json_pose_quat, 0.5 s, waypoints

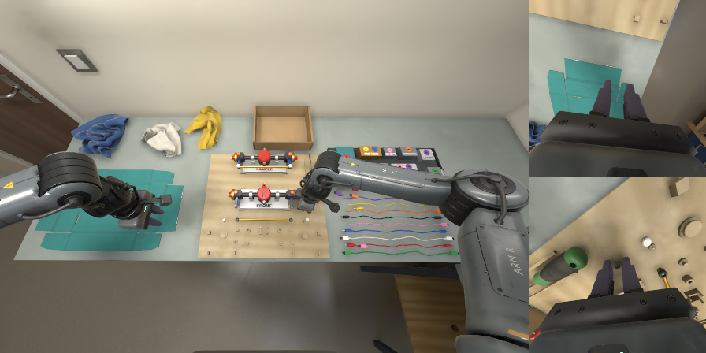R 430 -149 23, 1 3 -100, -94 35 0, 20. L 348 331 172, 0 0 -100, -100 1 0, 25. Base. Head 0 66. Camera 219 0 768, 41 0 -91, 0 -100 0
{"right": {"position": [0.430, -0.149, 0.023], "rotation": [0.014, -0.570, 0.821, 0.011], "gripper": 0.020}, "left": {"position": [0.348, 0.331, 0.172], "rotation": [0.001, -0.704, 0.710, -0.001], "gripper": 0.025}, "base": [0.000, 0.000, 0.000], "head": [-0.002, 1.152]}

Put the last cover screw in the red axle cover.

{"right": {"rotation": [0.018, -0.570, 0.821, 0.009], "gripper": 0.000}}
